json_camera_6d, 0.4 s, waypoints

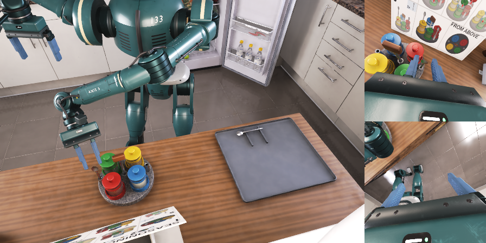R -459 -213 766, 2 68 73, -99 -8 10, 110. L -285 132 750, 36 93 3, -88 35 -34, 32. Base. Camera 785, -2 -68 -73
{"right": {"position": [-0.459, -0.213, 0.766], "rotation": [-0.129, 0.730, -0.671, -0.991, -0.082, 0.101], "gripper": 0.110}, "left": {"position": [-0.285, 0.132, 0.750], "rotation": [0.323, -0.096, -0.941, -0.876, 0.346, -0.336], "gripper": 0.032}, "base": [0.000, 0.000, 0.000]}

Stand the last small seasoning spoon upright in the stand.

{"right": {"position": [-0.459, -0.213, 0.766], "rotation": [-0.129, 0.730, -0.671, -0.991, -0.082, 0.101], "gripper": 0.110}, "left": {"position": [-0.246, 0.072, 0.710], "rotation": [0.139, 0.057, -0.989, -0.901, 0.421, -0.103], "gripper": 0.035}, "base": [0.000, 0.000, 0.000]}
